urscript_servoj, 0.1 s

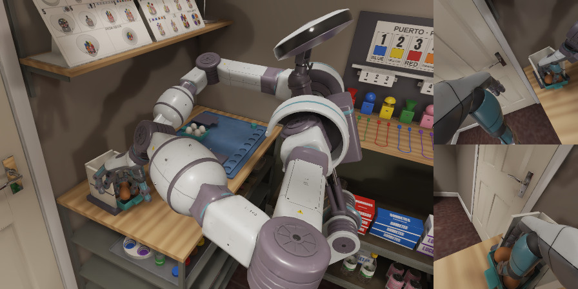R joints 115 16 -113 98 50 -43 83, 706 192 93, -7 18 -98, 90 43 2, 21, tips 21 30 153, 22 87 154, 9 55 79. L joints 82 94 -53 133 70 -64 45, 547 417 304, 1 0 -100, -100 -1 -1, 119, tips 22 14 152, 30 -130 154, 6 -130 154. Torso joints 475. Base. Camera 94 1073 931, 23 -83 -51, -95 -29 5
servoj([2.0064, 0.2839, -1.9747, 1.7062, 0.8639, -0.7490, 1.4407]) # right
rq_move(211) # right
set_thumb([0.021, 0.030, 0.153]) # right
set_index([0.022, 0.087, 0.154]) # right
set_middle([0.009, 0.055, 0.079]) # right
servoj([1.4279, 1.6478, -0.9184, 2.3226, 1.2183, -1.1246, 0.7898]) # left
rq_move(0) # left
set_thumb([0.022, 0.014, 0.152]) # left
set_index([0.030, -0.130, 0.154]) # left
set_middle([0.006, -0.130, 0.154]) # left
set_torso([0.475])
set_base([0.000, 0.000, 0.0000])

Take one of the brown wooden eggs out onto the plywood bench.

servoj([2.0327, 0.2920, -1.9658, 1.7431, 0.8822, -0.7725, 1.4473]) # right
rq_move(244) # right
set_thumb([0.022, 0.041, 0.151]) # right
set_index([0.023, 0.078, 0.153]) # right
set_middle([0.009, 0.055, 0.080]) # right
servoj([1.4272, 1.6469, -0.9193, 2.3220, 1.2170, -1.1245, 0.7901]) # left
